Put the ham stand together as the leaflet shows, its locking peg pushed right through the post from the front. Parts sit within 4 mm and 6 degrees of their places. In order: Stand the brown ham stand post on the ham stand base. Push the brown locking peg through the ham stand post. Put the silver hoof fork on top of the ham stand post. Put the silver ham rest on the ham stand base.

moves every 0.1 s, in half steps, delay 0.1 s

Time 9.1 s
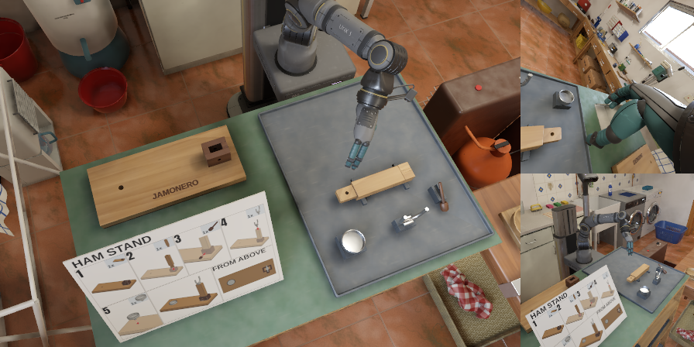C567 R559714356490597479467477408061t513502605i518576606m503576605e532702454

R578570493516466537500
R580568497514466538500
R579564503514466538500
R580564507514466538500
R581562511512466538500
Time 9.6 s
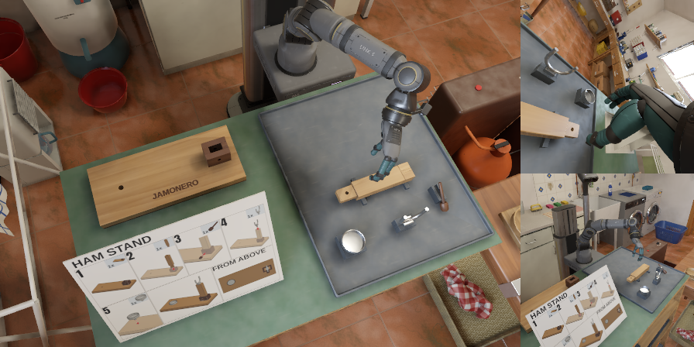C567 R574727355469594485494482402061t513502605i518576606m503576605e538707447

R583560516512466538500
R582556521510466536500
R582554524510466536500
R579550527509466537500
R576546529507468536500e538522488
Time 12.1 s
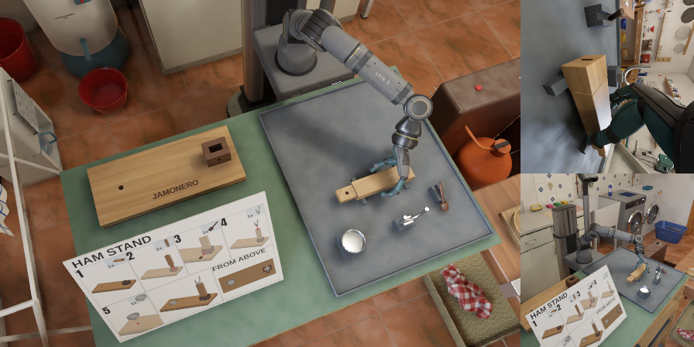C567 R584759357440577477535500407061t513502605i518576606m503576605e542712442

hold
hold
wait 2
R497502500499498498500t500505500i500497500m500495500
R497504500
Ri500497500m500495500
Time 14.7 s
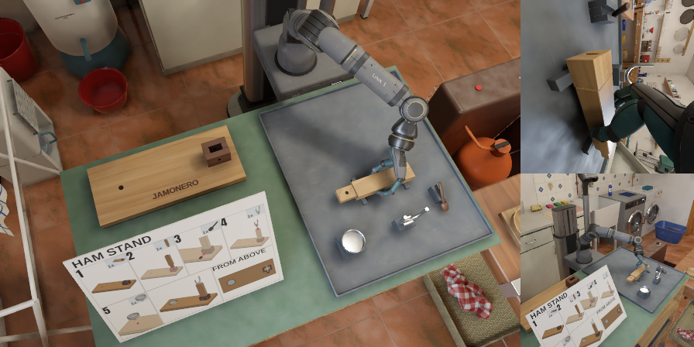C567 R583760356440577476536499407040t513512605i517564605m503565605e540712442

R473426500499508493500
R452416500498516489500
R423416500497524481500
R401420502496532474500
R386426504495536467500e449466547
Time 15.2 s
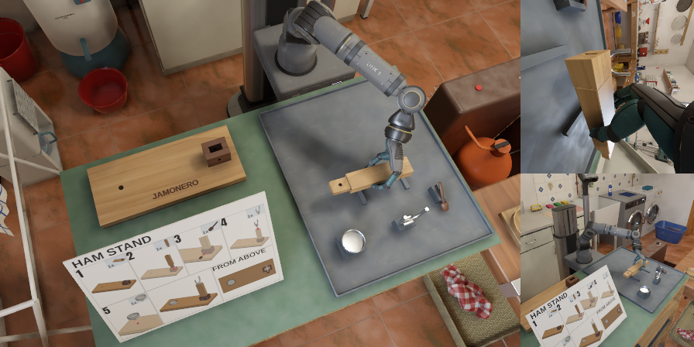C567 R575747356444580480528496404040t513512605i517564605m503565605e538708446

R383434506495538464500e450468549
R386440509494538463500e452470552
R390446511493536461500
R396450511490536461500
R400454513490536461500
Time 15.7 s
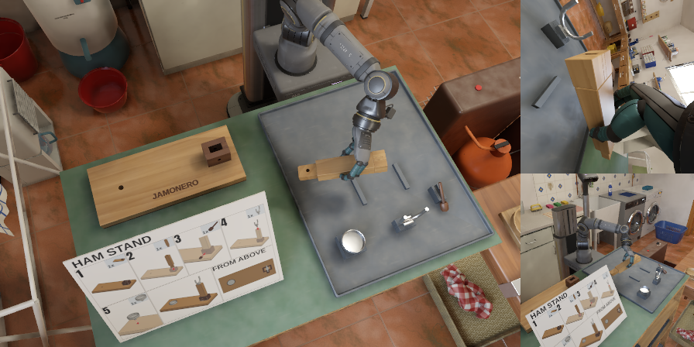C567 R554736358461591488503488401040t513512605i517564605m503565605e529702455

R403458513488536462500
R406460513487534461500
R408460514486534462500
R410462515484534461500
R411464514483534462500
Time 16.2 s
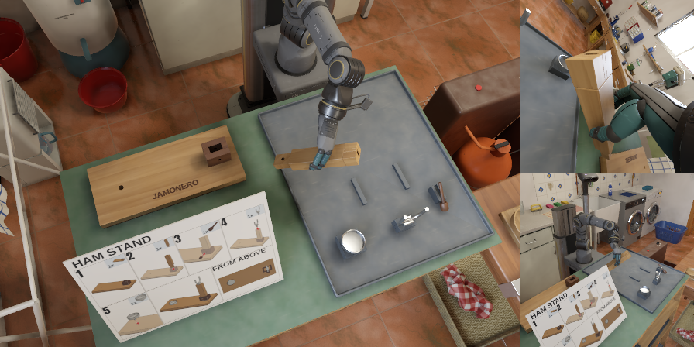C567 R537728361483598487476483404040t513512605i517564605m503565605e525697466

R412466515483534462500e504488547
R412468515481532463500
R411470517480532462500
R411470517478532463500
R411470517478534463500
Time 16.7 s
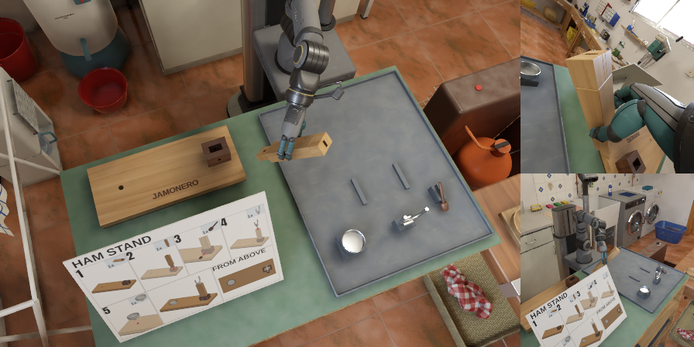C567 R520722363505597476452481415040t513512605i517564605m503564605e527694475

R409472518478534463500
R408472519477534464500
R406474520475534466500
R406474523475534466500
R405476525474534467500
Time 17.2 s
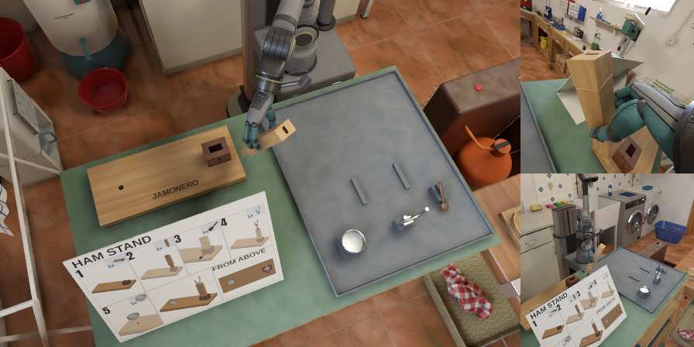C567 R504717367520589459430484430040t513512605i517564605m503565605e533693480

R402476527474534467500t501529492
R402480530474534467500
R400484534474534467500
R403490534475534469500
R407498533476532473500
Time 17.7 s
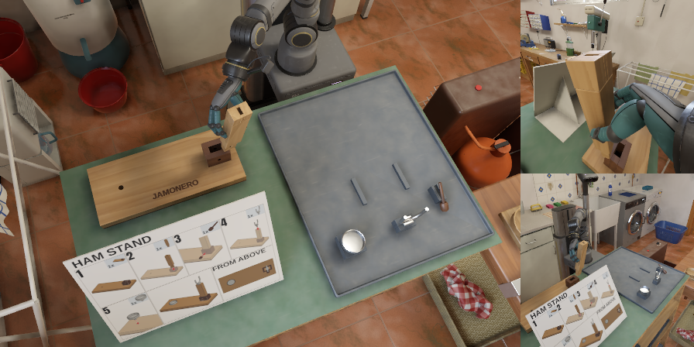C567 R485713372527575440414491450040t512512604i517564605m503565605e535693481

R423510527482528479500
R442518522486520483500
R465524512
R481522506496508495500
hold
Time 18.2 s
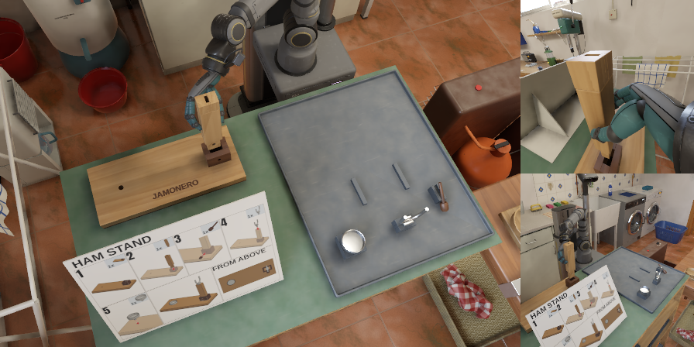C567 R472715376526564428406498465040t511512604i517564605m503565605e533693481

R500508500500502500500
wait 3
R500498500
hold
R502502499502500499500
R504506499
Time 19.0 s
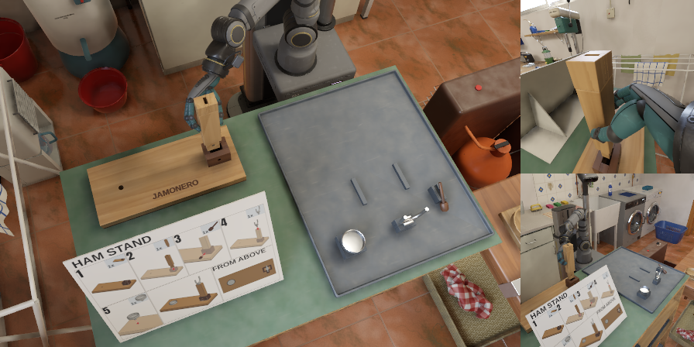C567 R472716376526564427406498465040t511512604i517564605m503565605e534693481

R506510500503502497500
R507512502503502497500
R506512500503502497500t504530492i500482496
R504512499
R502514499
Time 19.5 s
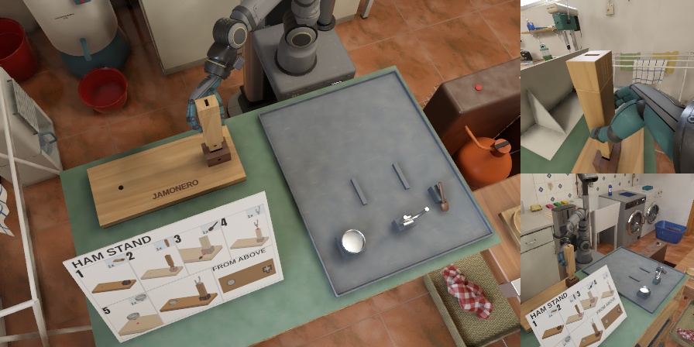C567 R473719376526565428406500466040t512512604i517564605m503565605e534693481

R502514499
R500514500
R500514500
R500514500
R500514500
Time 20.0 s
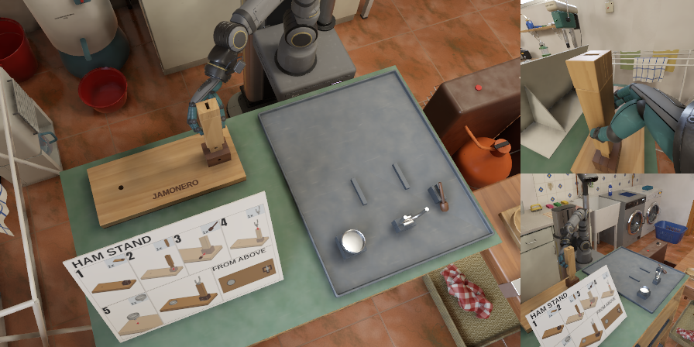C567 R473721376526565428406500466040t512512604i517564605m503565605e535693481

R500514500
R500514500
R500514500
R502514499
R502514499
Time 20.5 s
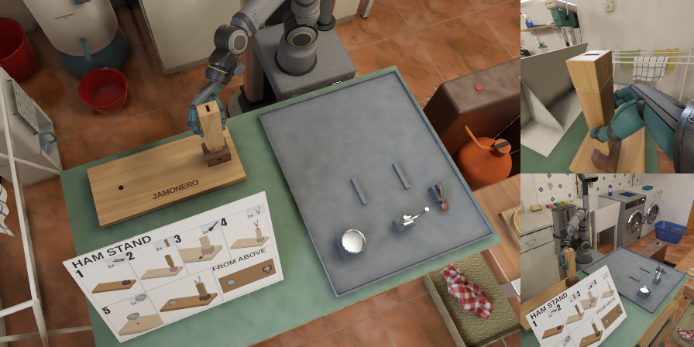C567 R473724376526565428406500466040t512512604i517564605m503565605e534693481

R502514499
R500514500
R500514500
R500516500
R502514499
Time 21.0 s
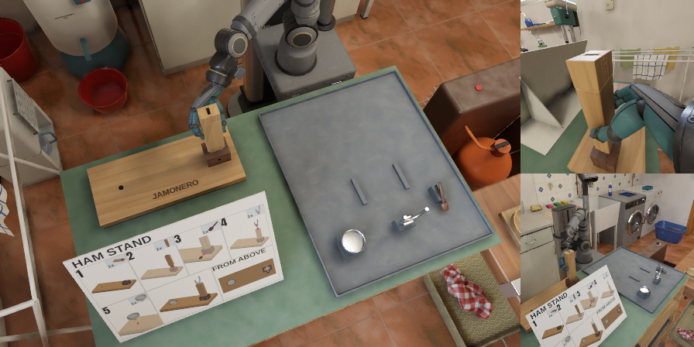C567 R473727376526565428406501466040t512512604i517564605m503565605e534693481

R502514499
R502514499
R500514500
R500514500
R500512500
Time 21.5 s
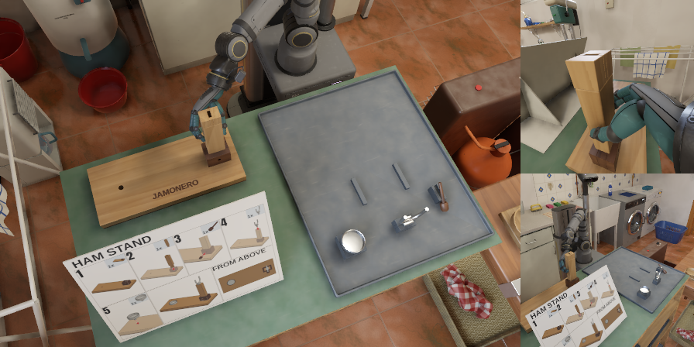C567 R473730376526565428406501466040t512512604i517564605m503565605e534693481

R500510500
hold
hold
hold
R500502500500500500500t502523495i500486497m500491498
R498498501t501508499i500495499m500497499
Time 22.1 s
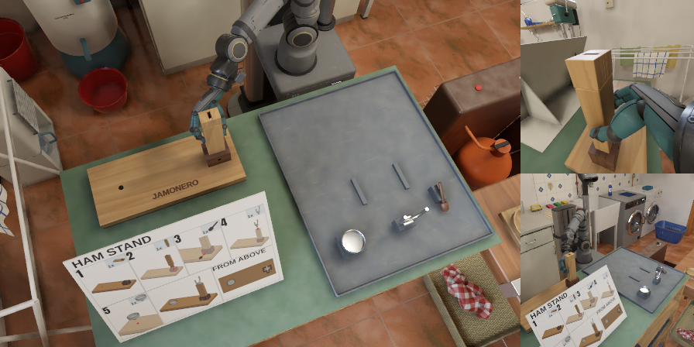C567 R473731376526565428406500466040t513512604i518564605m503565605e534693481

Rt500499500i500501500m500501500
Rt500499500i500501500
Rt500499500i500502500m500502500
R500498500498502501500t500498500i500502500m500502500
Rt500495500i500506500m500506500
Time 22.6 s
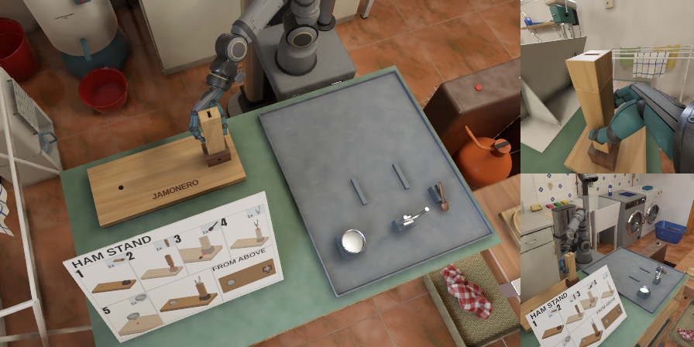C567 R473731377526565428406500466045t513509605i518566605m503567605e534693481

Rt500492500i500508500m500507500
R500500500500500500500t500495500i500506500
Rt500499500
hold
hold
hold
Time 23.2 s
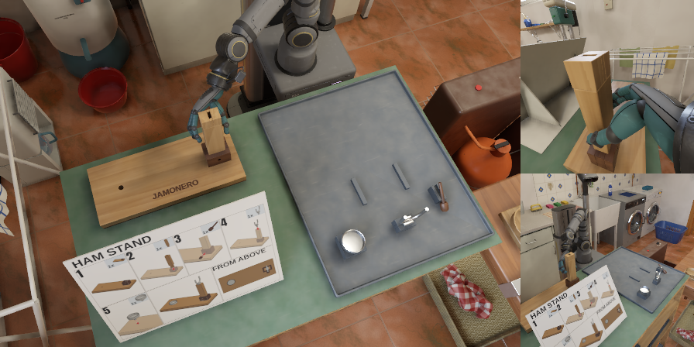C567 R473731377525564428406500467057t513504605i518574605m503574605e534693482

hold
R502500496
hold
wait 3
R493486514
R488472529
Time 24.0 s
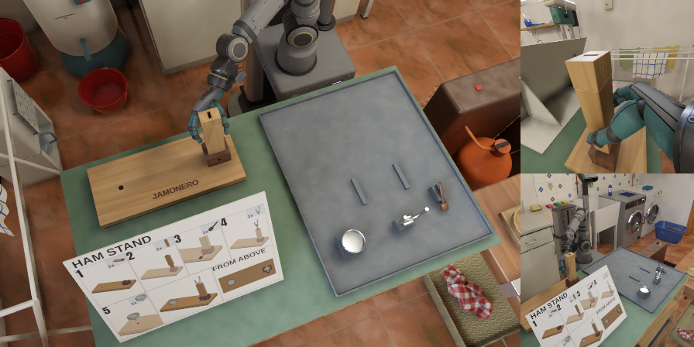C567 R473731377525564428406500467057t513504605i518574605m503574605e534693481

R486462542e535500501
R484460543e535502501
R487466537
R490474528
R493482517
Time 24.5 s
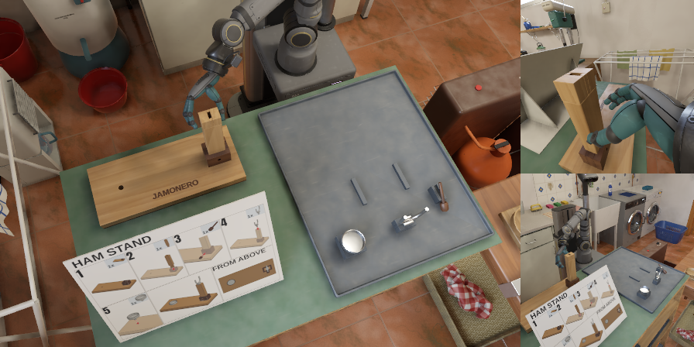C567 R471725384525564428406500467057t513504605i518574605m503574605e539693482

hold
hold
hold
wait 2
R502492499e500490500
R502476499e500474500
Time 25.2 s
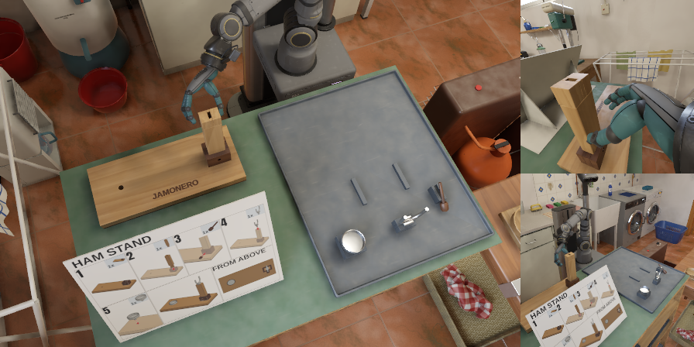C567 R470723385525564428406500467057t513504605i518574605m503574605e541693482

R500456500e500458500
R499438498e500448500
R499432498e499444498
R500434497e499442498
R500438497e500442500
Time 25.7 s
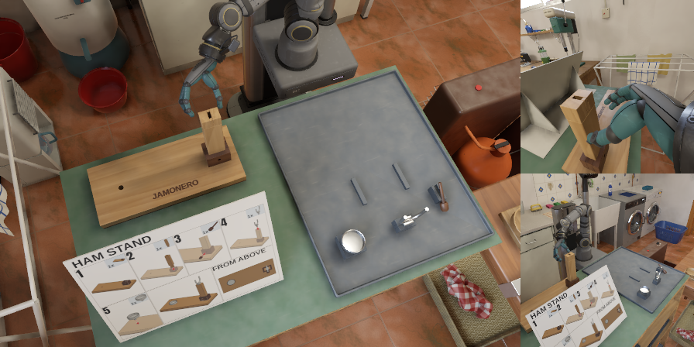C567 R470713386525564428406500467057t513504605i518574605m503574605e541686482

R502442499e500442500
R500448500e500442500
R500462500e500448500
hold
hold
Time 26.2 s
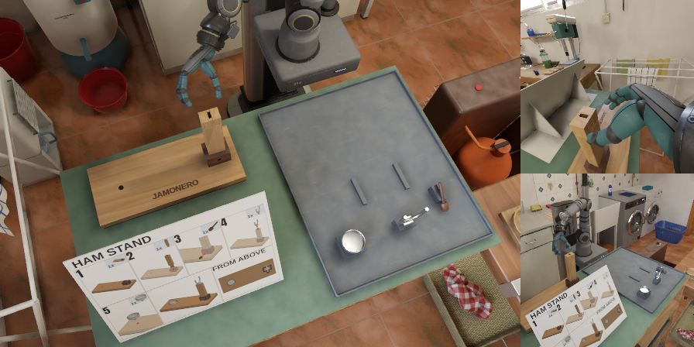C567 R470703386525564428406500467057t513504605i518574605m503574605e541675482

hold
hold
hold
R520484483501488510500
R538472467500474521500
R554460456499464530500
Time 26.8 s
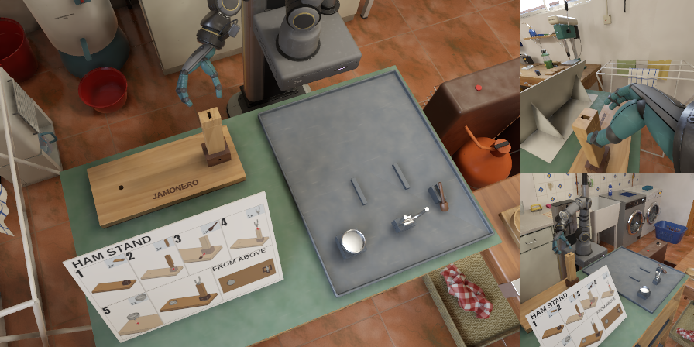C567 R472701384526566429407496463057t513504605i518574605m503574605e541673482

R559458452499460533500
R563458450499458533500
R564462452498458534500
R566464453498458534500
R566466453498458534500
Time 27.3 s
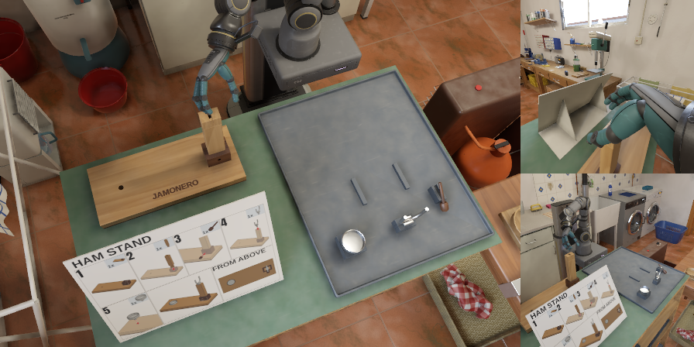C567 R483695376529571436422479442057t513504605i518574605m503574605e539673483

R567470455496458532500
R567472455495458534500
R568476457495460534500
R567480458493460535500
R570484458493460535500
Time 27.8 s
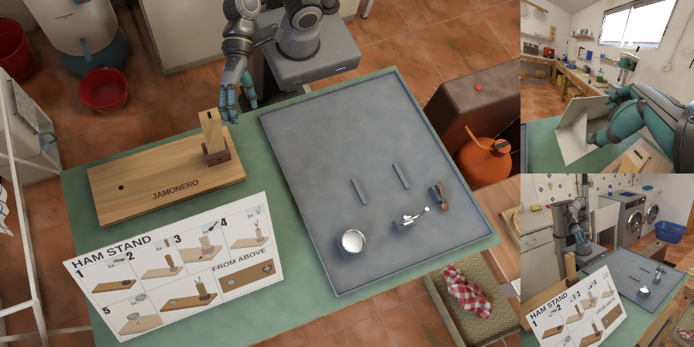C567 R496689368529576442447462424057t513504605i518574605m503574605e535673482

R570486458493458535500
R571490457493458535500
R572494458492460533500
R575498458491460535500
R575502458491460535500
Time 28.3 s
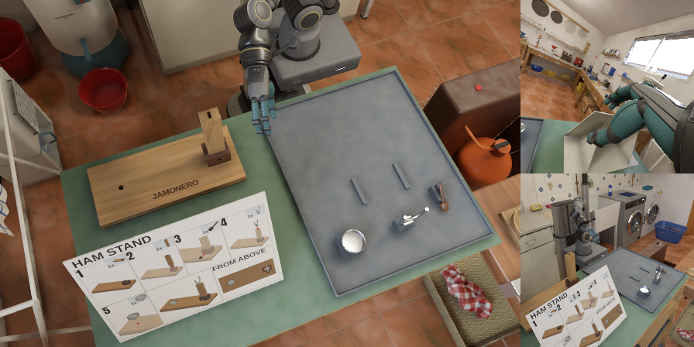C567 R509687360526580446479450416057t513504605i518574605m503574605e530673479

R578506459491460535500
R578510459491460535500e457512471
R581516459488460535500
R582518460488460535500
R586524462488460535500
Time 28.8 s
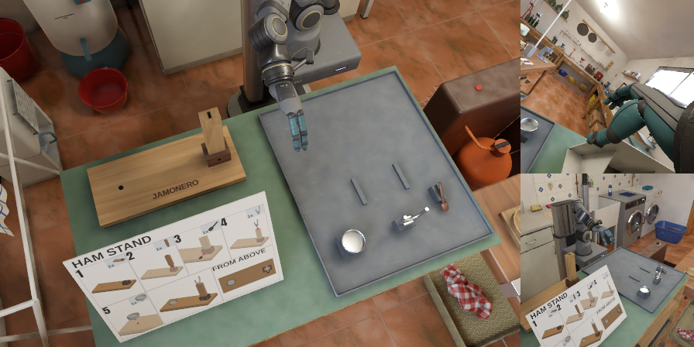C567 R524689352521582447514444418057t513504605i518574605m503574605e523675475

R589528462488460535500
R593534464488460532500
R595540465488460532500
R599546467488458532500
R600548469486458533500
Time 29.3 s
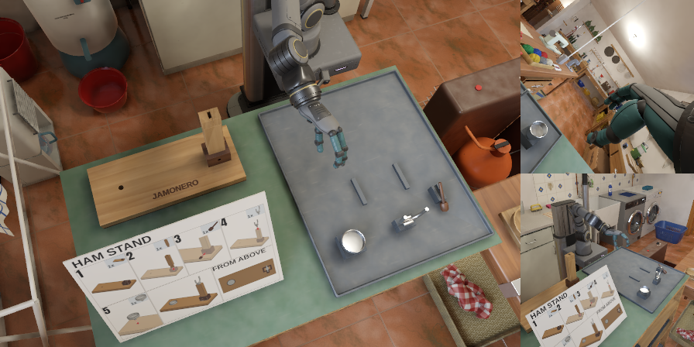C567 R541695345516582446547445431057t513504605i518574605m503574605e517679466

R604554470486458533500
R605558475485460532500
R609562479485460532500
R612566485485460532500
R614568488485458532500
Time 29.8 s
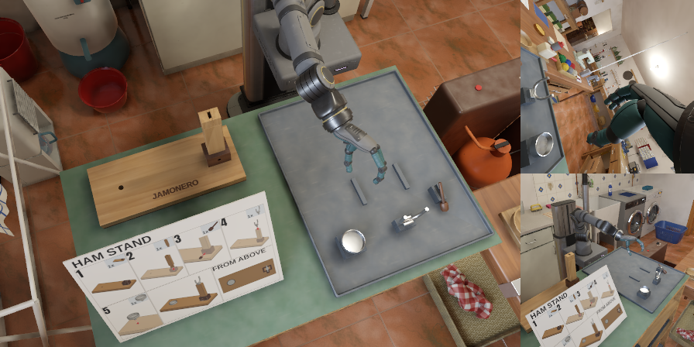C567 R561706340514581442575453453057t513504605i518574605m503574605e516685455

R615572492484458530500
R618576498484458530500
R617580504485458529500
R620582510485456529500
R618584514484456527500
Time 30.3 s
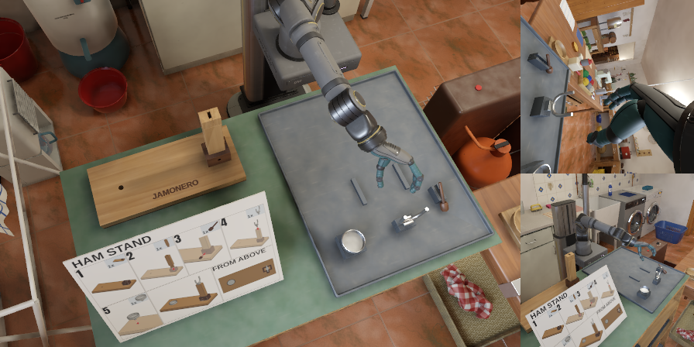C567 R583720339514577438592467480057t513504605i518574605m503574605e521691444

R618588519484456527500
R616590526484456527500
R614594533484456527500
R611596539483456526500
R605596541484458524500
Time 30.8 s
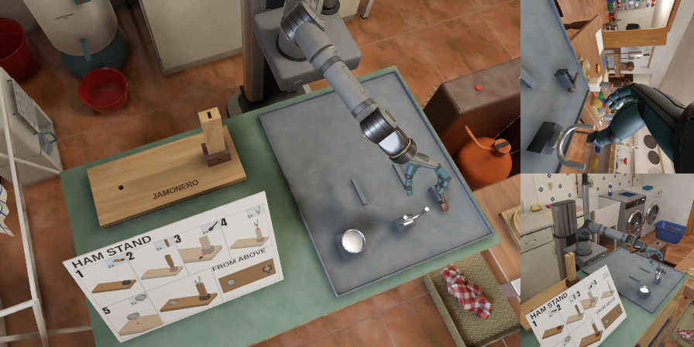C567 R606737343519574435598485511057t513504605i518574605m503574605e529700435

R598592542487462522500
R580576537489468518500
R560558530492476512500
R534534518494484508500
hold
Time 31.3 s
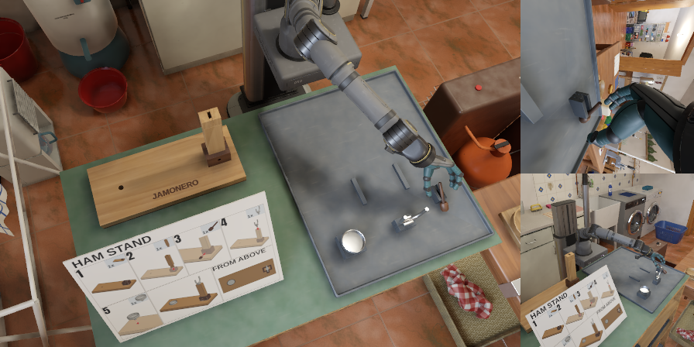C567 R622753350524571434594499533057t513504605i518574605m503574605e537707430

R505506503
hold
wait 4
R498498501
R497498503
hold
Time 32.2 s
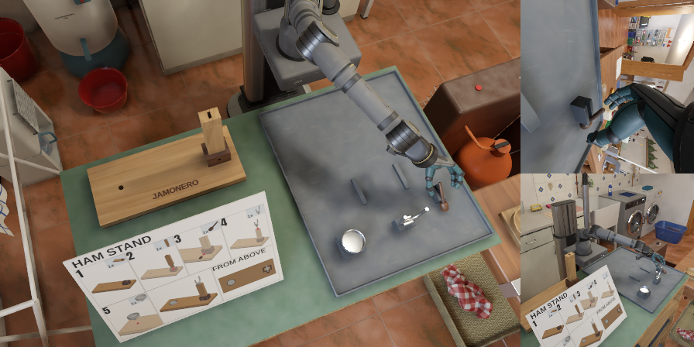C567 R624754351525571434593500536057t513504605i518574605m503574605e538708429

hold
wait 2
Rt500499500i499503500m500496499
Rt500494500i498508500m500482492
Rt500489500i496512500m501469477
Rt500487499i496512499m502468466
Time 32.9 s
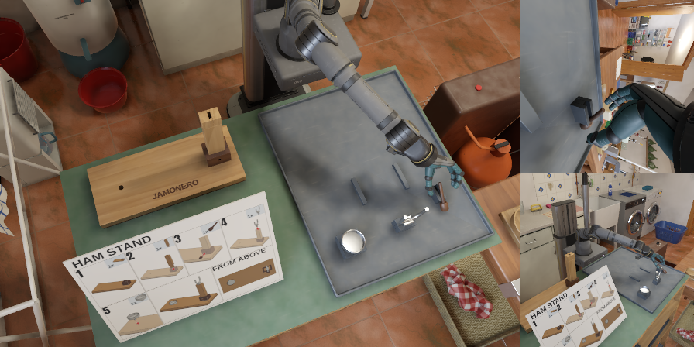C567 R623754351525571434593500536057t512502605i517577605m503568603e538708430

Rm502480466
hold
hold
Rm500500497
hold
